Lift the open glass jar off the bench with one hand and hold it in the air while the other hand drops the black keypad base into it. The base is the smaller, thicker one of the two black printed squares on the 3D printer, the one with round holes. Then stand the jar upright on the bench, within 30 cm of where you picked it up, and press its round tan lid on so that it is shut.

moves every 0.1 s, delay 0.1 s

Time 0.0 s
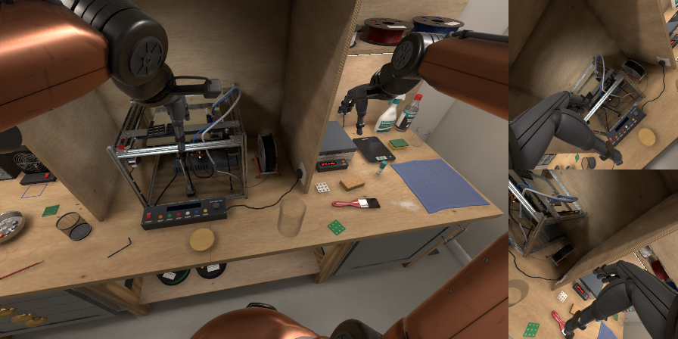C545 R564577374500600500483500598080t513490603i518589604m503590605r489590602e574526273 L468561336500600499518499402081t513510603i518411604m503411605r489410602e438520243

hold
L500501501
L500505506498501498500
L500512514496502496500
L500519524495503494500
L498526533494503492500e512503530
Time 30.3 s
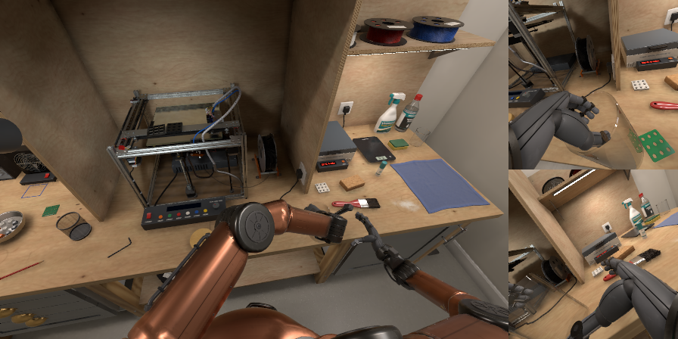C545 R597688359410512541541500591080t512469589i518610589m503611591r490611588e618628269 L564677365545585528565490425033t512483604i517437605m504437605r490439602e498598306

L514506507502507505500r499499501
L514506507502508504500
L513506506502508504500t501503500m500501500r499498501
L509503505502506502500r499498500
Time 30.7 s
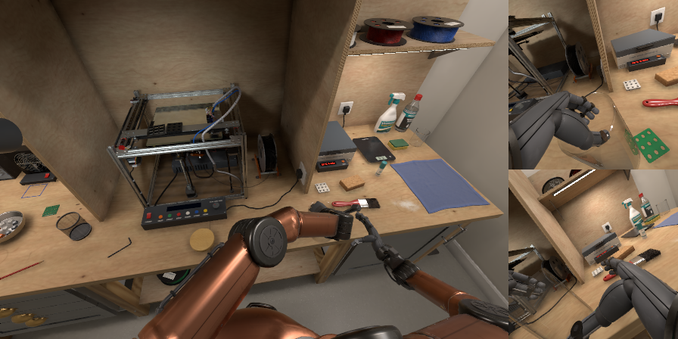C545 R597689359410512541541500591080t512469589i518610589m503611591r490611588e618628269 L570679368541588525557497418032t512482604i517438605m504438605r490439602e506606301

L506501503501503501500t501503500r499497500
hold
Lt501503501
Lr500496500
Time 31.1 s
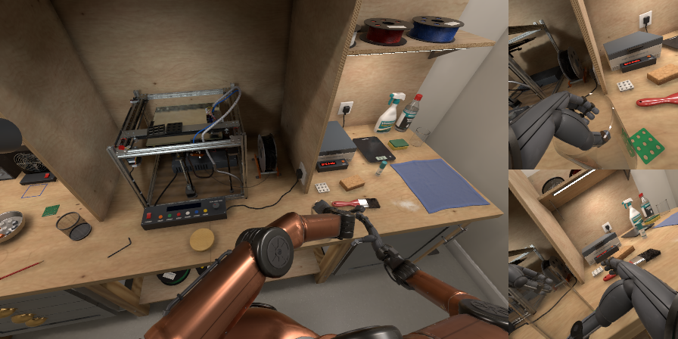C545 R597688359410512541541500591080t512469589i518610589m503611591r490611588e618628269 L573680369540589524554499416032t513483604i517438605m503438605r489439602e508608299

hold
Lt500497500i500504500m500504500r500501500
L501500500t501486497i500507499m500503499r500503500
L502499499t502473492i500514497m500507498
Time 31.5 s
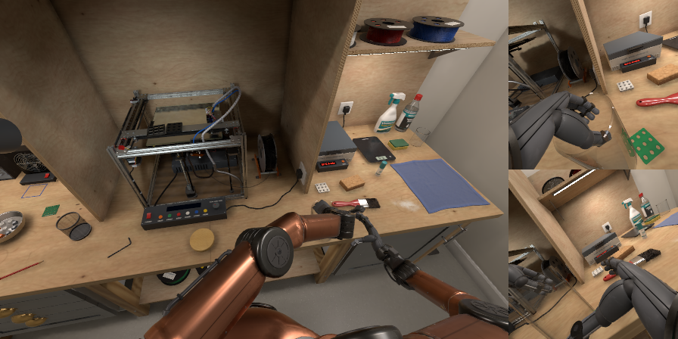C545 R597688359410512541541500591080t512469589i518610589m503611591r490611588e618628269 L573680369540588524554499416026t513480605i517441605m503441605r490440602e508608299

L504498498t503470488i500516495m500508497
L505498498t499508502i500497501m500500501
L506498497
L507497496
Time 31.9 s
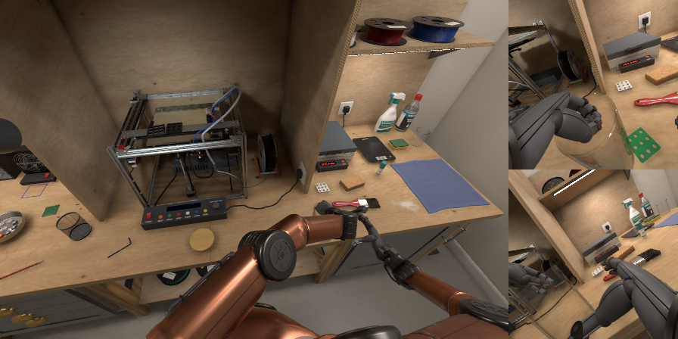C545 R597688359410512541541500591080t512469589i518610589m503611591r490611588e618628269 L575679368540588524554499416014t513471603i518446605m503444604r490442602e510609297

L506496496
hold
hold
hold
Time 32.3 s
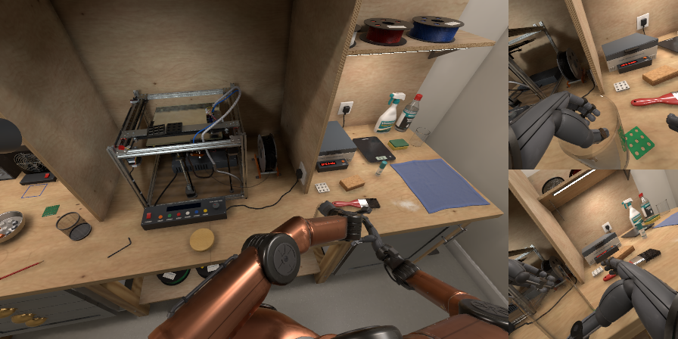C545 R597688359410512541541500591080t512469589i518610589m503611591r490611588e618628269 L577678368540588524554499416024t513479605i518443605m503442605r490442602e511609296

L499496499r500500499
L498492499t500505500i500495500m500495500r500494499
L497486499t500517500i500483500m500484500r500484500
L495480498t500528500i500473500m500474501r500471500
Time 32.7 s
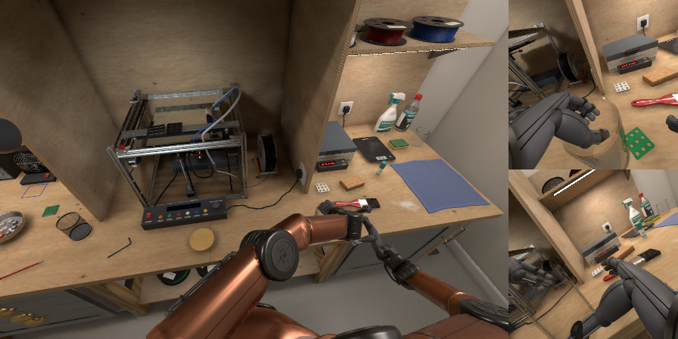C545 R597688359410512541541500591080t512469589i518610589m503611591r490611588e618628269 L576676367540588524554499416029t513481605i518440605m503440605r490440602e510607297

L491475497t500526499i500474499m500477501r500472499
L486471498t500517498m500483499r500481498
L481470498t500508498r500489498
L478470498r500498500
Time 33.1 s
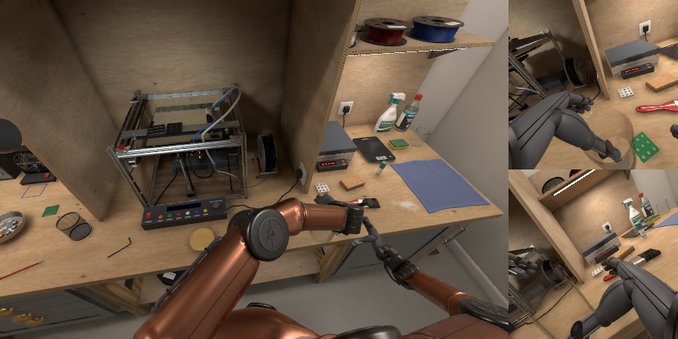C545 R597688359410512541541500591080t512469589i518610589m503611591r490611588e618628269 L570663366540588525554499416081t512510603i518411604m503412605r490408601e501591304

L478474497r500501501
L480478498
L485485499r500502501
L490490499
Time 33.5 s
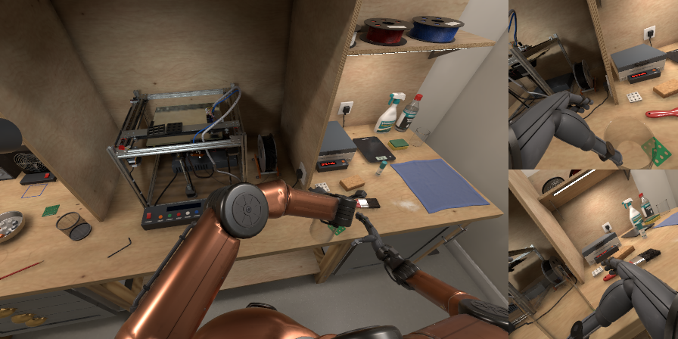C545 R597688359410512541541500591080t512469589i518610589m503611591r490611588e618628269 L562654365540588525554499416081t512511603i518411604m503411605r490409602e493581307

L495495499
hold
hold
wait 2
L500500500501501501500
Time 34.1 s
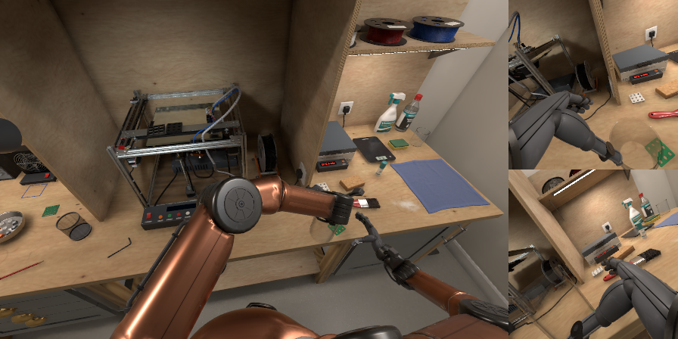C545 R597689359410512541541500591080t512469589i518610589m503611591r490611588e618628269 L561653365540588524554499416081t512511603i518411604m503411605r490410602e491579307

L499501501502503502500
L498502502502505502500e502495498
L496502503503506503500e503491496
L494502503504508505500e504489495
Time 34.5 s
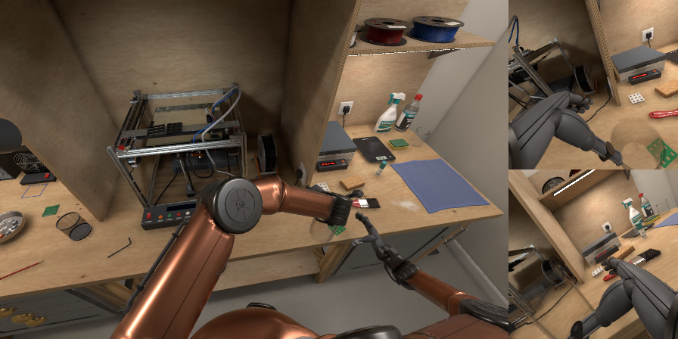C545 R597688359410512541541500591080t512469589i518610589m503611591r490611588e618628269 L560654366539589525549503413081t512511603i518411604m503411605r490410602e492577306

L490503505505509507500e504488494
L487502508505510508500e505486493
L483502509504511509500e506485492
L478499511504511510500e505482490
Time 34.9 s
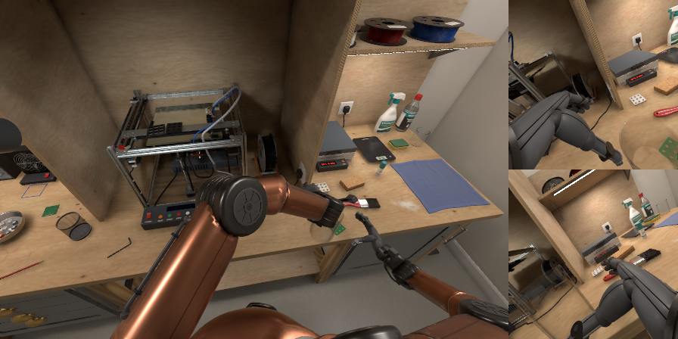C545 R597688359410512541541500591080t512469589i518610589m503611591r490611588e618628269 L556655368534591526538512408081t512511603i518411604m503411605r490410602e493573304

L472496512504510511500e504480489
L466493514503510511500e503479488
L460489516502509512500e503478486
L455484516501507512500e502477485
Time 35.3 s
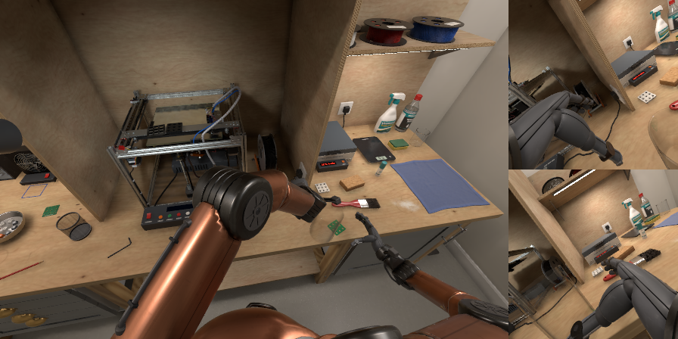C545 R597689359410512541541500591080t512469589i518610589m503611591r490611588e618628269 L541654374521594526518522404081t512511603i518411604m503411605r490410602e495562298

L451478515501505511500e501476484
L447473513500503511500e500476483
L444469511499502510500e500476482
L443466507498500508500e499477481
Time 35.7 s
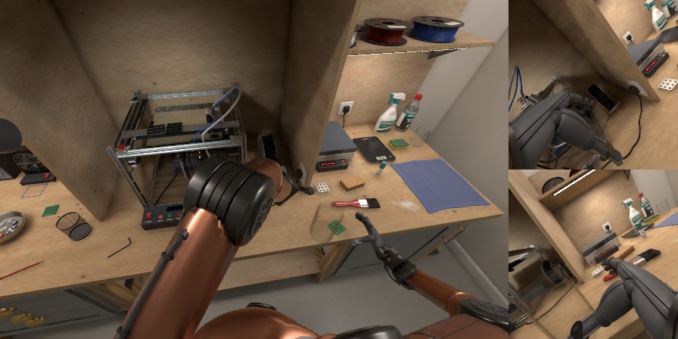C545 R597688359410512541541500591080t512469589i518610589m503611591r490611588e618628269 L522646379509596525508524403081t512511603i518411604m503411605r490410602e495554293

L442464504497498507500e498478481
L444463500497497506500e498480481
L448464496497497504500e498482481
L451466492497496502500e498483482
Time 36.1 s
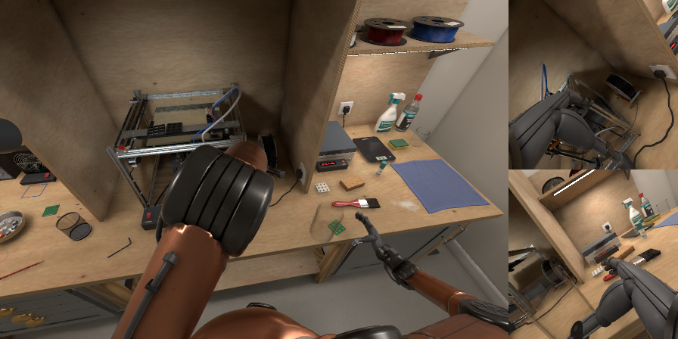C545 R597689359410512541541500591080t512469589i518610589m503611591r490611588e618628269 L497631380499598521507521402081t512511603i518411604m503411605r490410602e494545285

L456469490497495501500e497485484
L462472489497495500500e497487486
L467477488498496500500e498490487
L473481489498497500500
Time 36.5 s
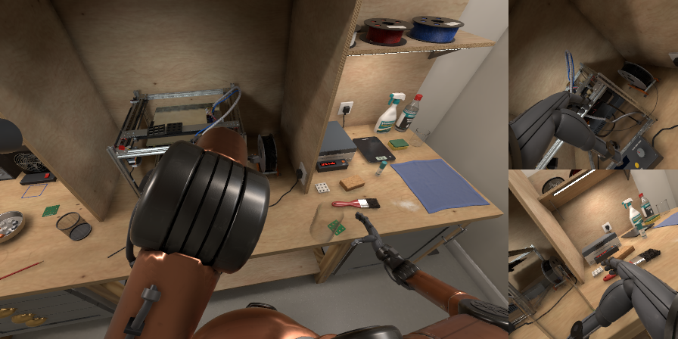C545 R597689359410512541541500591080t512469589i518610589m503611591r490611588e618628269 L478617376497599516513517402081t512511603i518411604m503411605r490410602e492538278

L479485491498497499500
L485490493
L491494496
L497497499500499500500
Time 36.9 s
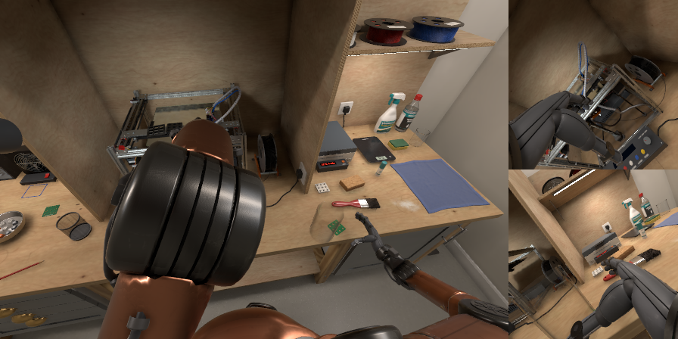C545 R597689359410512541541500591080t512469589i518610589m503611591r490611588e618628269 L468610371497599514517514403081t512511603i518411604m503411605r490410602e490534274

L500500500
hold
hold
L494498503
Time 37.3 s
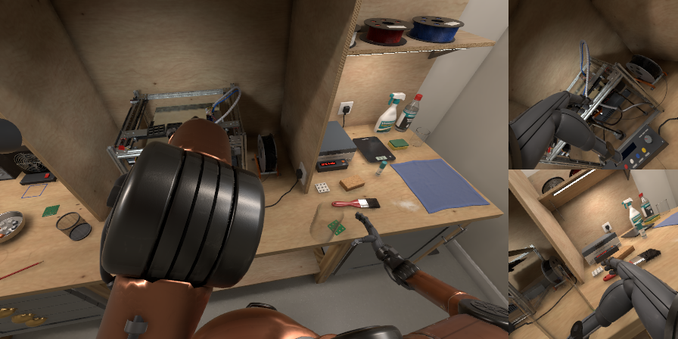C545 R597689359410512541541500591080t512469589i518610589m503611591r490611588e617628269 L468610371497599514518514403081t512511603i518411604m503411605r490410602e491534274

L488497508
L479496515501500500500
L472494521502500500500
L464492527503500500500
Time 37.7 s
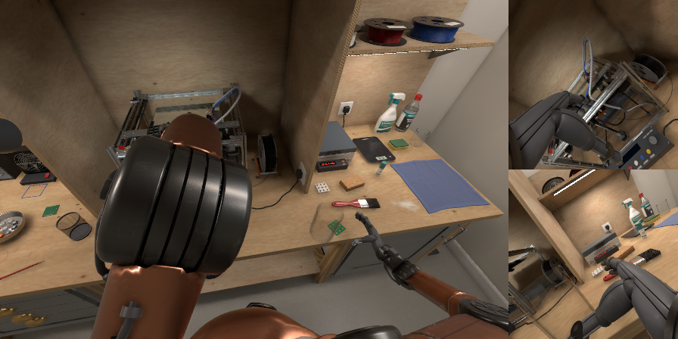C545 R597689359410512541541500591080t512469589i518610589m503611591r490611588e617628269 L461609376497599515518515403081t512511603i518411604m503411605r490410602e484535279

L459491531503500500500e475511526
L457492534503500500500
L460494536502500501500
L463495538503500501500
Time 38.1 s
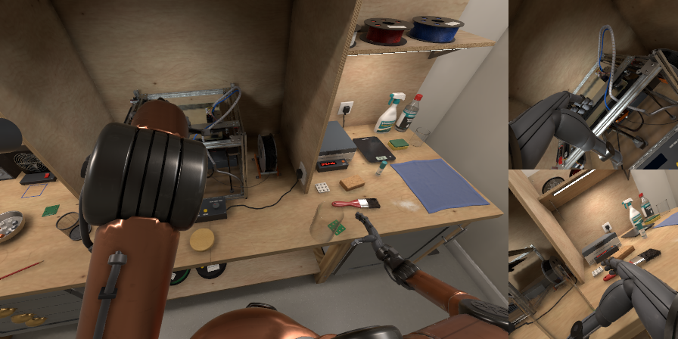C545 R597688359410512541541500591080t512469589i518610589m503611591r490611588e618628269 L446605388497598518518518403081t512511603i518411604m503411605r490410602e476539288

L466497540503500500500
L469501543503500500500
L474505544503500500500
L480508540503500500500
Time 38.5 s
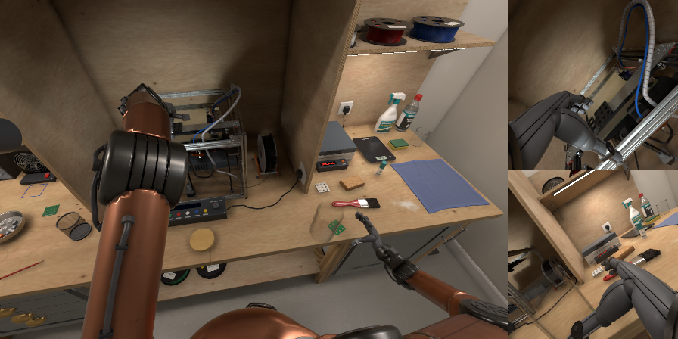C545 R597688359410512541541500591080t512469589i518610589m503611591r490611588e618628269 L429605407496598522518522404081t512511603i518411604m503411605r490410602e462558305

L486509533503500501500
L493509524
L498507515502500500500
L500503507
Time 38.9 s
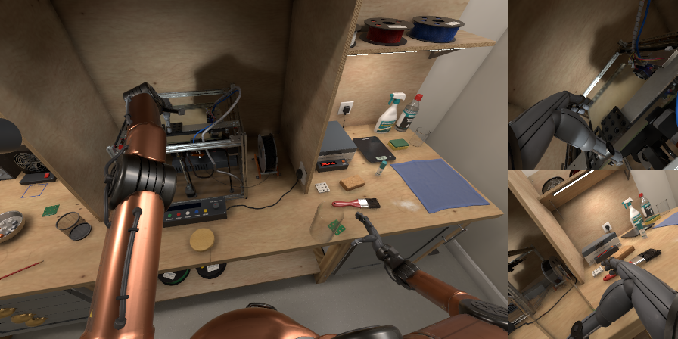C545 R597688359410513541541500591080t512469589i518610589m503611591r490611588e618628269 L423609419495597524518524405081t512511603i518411604m503411605r490410602e453573312

hold
hold
hold
hold
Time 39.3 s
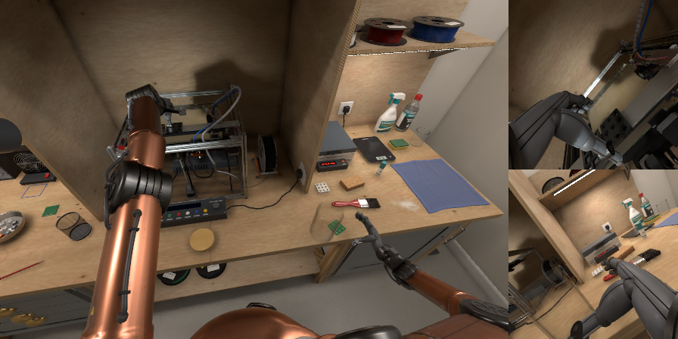C545 R597688359410512541541500591080t512469589i518610589m503611591r490611588e618628269 L423610421495597525519525405081t512511603i518411604m503411605r490410602e450577313

hold
L500499500
hold
hold
R496502501 L500502500
